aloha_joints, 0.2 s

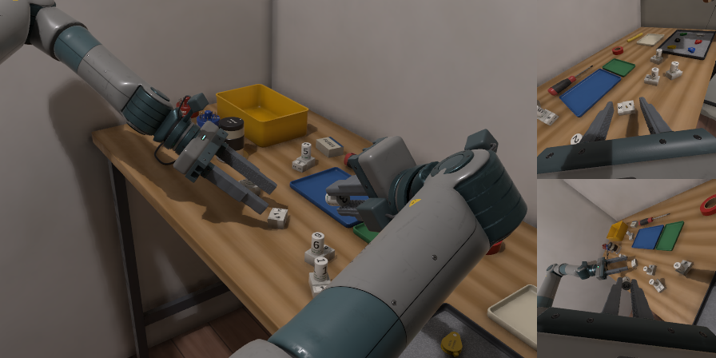R joints 78 -3 -60 53 -64 79 4, 632 245 1007, -39 78 -49, 53 -25 -81, 20. L joints 72 101 -98 133 -161 27 66, 506 489 858, 81 -11 -57, -15 -99 -2, 60. Torso joints 612. Camera 584 -402 1392, -7 87 -49, 100 8 1
[1.253, 1.766, -1.717, 2.320, -2.808, 0.470, 1.157, 0.47, 1.366, -0.055, -1.041, 0.926, -1.117, 1.383, 0.071, 0.15, 0.612]

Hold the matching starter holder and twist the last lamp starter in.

[1.270, 1.779, -1.749, 2.324, -2.846, 0.474, 1.206, 0.47, 1.366, -0.056, -1.041, 0.925, -1.117, 1.384, 0.070, 0.00, 0.612]
